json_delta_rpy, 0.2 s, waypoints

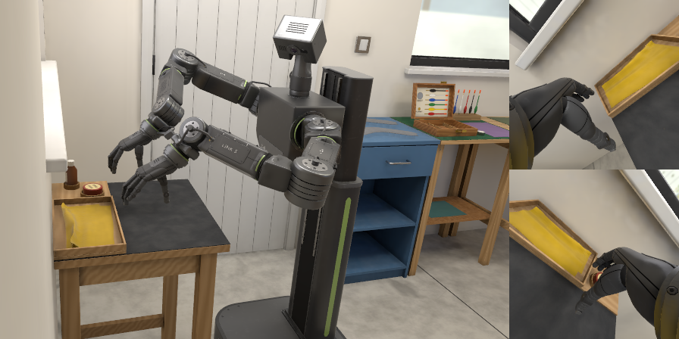R 561 1 115, 8 0 -100, 100 -1 8, 70, tips 12 -2 104, 18 80 106, 3 82 105, -11 82 102, -23 83 89. L 554 245 131, 11 0 -99, -99 0 -11, 81, tips 12 11 103, 18 -88 105, 3 -90 105, -11 -90 102, -23 -86 87. Base. Camera 762 1387 642, -37 -87 -34, -93 36 9

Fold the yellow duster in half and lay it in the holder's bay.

{"right": {"position": {"x": 18.7, "y": 25.9, "z": -42.8}, "rotation": {"roll": 0.1, "pitch": 3.0, "yaw": 0.5}, "grip": 0.74, "thumb": {"thumb_x": 0.2, "thumb_y": 5.3, "thumb_z": 0.3}, "index": {"index_x": 0.1, "index_y": -3.4, "index_z": -0.2}, "middle": {"middle_x": 0.0, "middle_y": -5.0, "middle_z": 0.0}, "ring": {"ring_x": 0.0, "ring_y": -3.5, "ring_z": 0.0}, "little": {"little_x": 0.0, "little_y": -7.0, "little_z": 3.0}}, "left": {"position": {"x": 0.8, "y": 0.4, "z": 0.3}, "rotation": {"roll": 0.3, "pitch": -0.3, "yaw": -0.1}, "thumb": {"thumb_x": 0.9, "thumb_y": -0.4, "thumb_z": -0.2}, "index": {"index_x": 0.0, "index_y": -0.7, "index_z": -0.1}, "middle": {"middle_x": 0.1, "middle_y": -0.2, "middle_z": 0.0}, "ring": {"ring_x": 0.1, "ring_y": -0.6, "ring_z": 0.0}, "little": {"little_x": -0.3, "little_y": -1.1, "little_z": -0.8}}, "base": {"forward": 0.1, "left": 0.5, "turn_left": 0.0}}
